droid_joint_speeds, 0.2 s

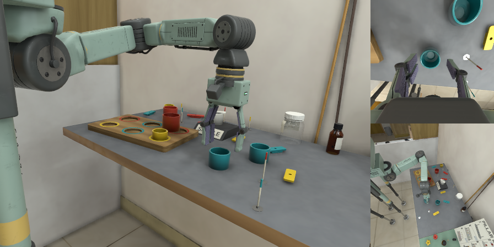R joints -13 102 84 120 77 89 72, 501 -307 69, 0 0 -100, 0 -100 0, 68. Torso joints 598. Base. Camera -43 -545 273, 81 52 -27, 55 -83 6

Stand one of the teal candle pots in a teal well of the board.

[-0.05, -0.09, 0.12, 0.07, 0.13, -0.07, 0.11, 0.43, 0.000, 0.000, 0.000, 0.00]
